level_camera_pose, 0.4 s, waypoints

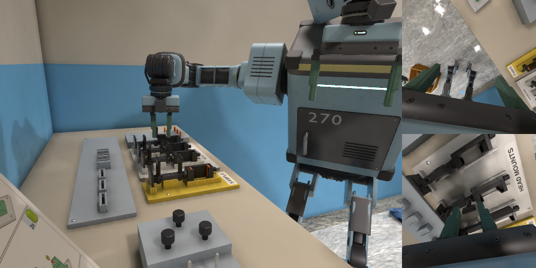R -121 217 778, 0 100 0, 99 0 11, 34. L 271 50 463, 0 100 0, -87 0 49, 110. Base. Camera 300, 1 27 96, 100 -2 0
R470554445500600500599500511034 L568513366500600500413500549110 B500500500

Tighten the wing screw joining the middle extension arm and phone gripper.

R470554445500600500563500577034
